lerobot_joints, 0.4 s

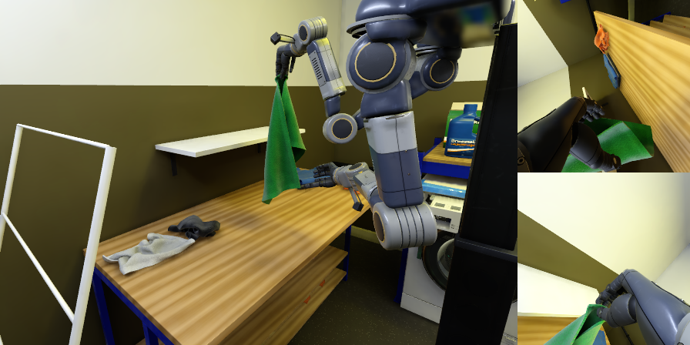R joints -40 62 9 98 -64 -93 15, 558 -113 1423, 49 -28 -82, 72 -40 57, 1, tips 11 36 125, 21 51 126, 4 52 128, -13 47 121, -28 49 109. L joints 7 -11 -61 92 -73 -26 -11, 399 -105 1030, 94 14 -32, -15 99 0, 79, tips 15 0 125, 21 -94 126, 4 -94 125, -13 -95 122, -28 -95 107. Torso joints 781. Base. Camera -102 754 1354, 64 -71 -28, -75 -66 -3
{"right_j1.pos": -40.2, "right_j2.pos": 62.4, "right_j3.pos": 8.5, "right_j4.pos": 97.7, "right_j5.pos": -64.1, "right_j6.pos": -93.0, "right_j7.pos": 14.8, "right_grip.pos": 1, "right_thumb_x.pos": 10.7, "right_thumb_y.pos": 35.9, "right_thumb_z.pos": 124.8, "right_index_x.pos": 21.2, "right_index_y.pos": 51.2, "right_index_z.pos": 125.9, "right_middle_x.pos": 3.9, "right_middle_y.pos": 52.0, "right_middle_z.pos": 127.9, "right_ring_x.pos": -12.7, "right_ring_y.pos": 47.0, "right_ring_z.pos": 121.4, "right_little_x.pos": -27.5, "right_little_y.pos": 48.9, "right_little_z.pos": 108.7, "left_j1.pos": 7.3, "left_j2.pos": -11.1, "left_j3.pos": -61.0, "left_j4.pos": 92.1, "left_j5.pos": -73.1, "left_j6.pos": -26.3, "left_j7.pos": -11.3, "left_grip.pos": 83, "left_thumb_x.pos": 14.7, "left_thumb_y.pos": 0.5, "left_thumb_z.pos": 124.8, "left_index_x.pos": 21.1, "left_index_y.pos": -93.8, "left_index_z.pos": 125.6, "left_middle_x.pos": 3.7, "left_middle_y.pos": -94.1, "left_middle_z.pos": 125.3, "left_ring_x.pos": -12.7, "left_ring_y.pos": -95.2, "left_ring_z.pos": 122.0, "left_little_x.pos": -28.0, "left_little_y.pos": -95.4, "left_little_z.pos": 106.9, "t1.pos": 780.6, "forward.pos": 0.0, "left.pos": 0.0, "turn_left.pos": 0.0}

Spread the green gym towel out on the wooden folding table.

{"right_j1.pos": -40.2, "right_j2.pos": 62.4, "right_j3.pos": 8.5, "right_j4.pos": 97.5, "right_j5.pos": -64.1, "right_j6.pos": -93.0, "right_j7.pos": 14.9, "right_grip.pos": 0, "right_thumb_x.pos": 18.5, "right_thumb_y.pos": 67.6, "right_thumb_z.pos": 110.9, "right_index_x.pos": 19.1, "right_index_y.pos": 33.7, "right_index_z.pos": 118.2, "right_middle_x.pos": 5.1, "right_middle_y.pos": 39.1, "right_middle_z.pos": 120.4, "right_ring_x.pos": -12.5, "right_ring_y.pos": 47.1, "right_ring_z.pos": 122.0, "right_little_x.pos": -27.5, "right_little_y.pos": 49.0, "right_little_z.pos": 108.7, "left_j1.pos": 7.2, "left_j2.pos": 0.2, "left_j3.pos": -71.6, "left_j4.pos": 85.8, "left_j5.pos": -72.7, "left_j6.pos": -37.9, "left_j7.pos": -0.4, "left_grip.pos": 72, "left_thumb_x.pos": 14.8, "left_thumb_y.pos": -4.1, "left_thumb_z.pos": 124.8, "left_index_x.pos": 21.1, "left_index_y.pos": -87.7, "left_index_z.pos": 125.6, "left_middle_x.pos": 3.7, "left_middle_y.pos": -87.6, "left_middle_z.pos": 125.3, "left_ring_x.pos": -12.7, "left_ring_y.pos": -89.1, "left_ring_z.pos": 122.0, "left_little_x.pos": -27.5, "left_little_y.pos": -89.7, "left_little_z.pos": 108.8, "t1.pos": 780.6, "forward.pos": 0.0, "left.pos": 0.0, "turn_left.pos": 0.0}
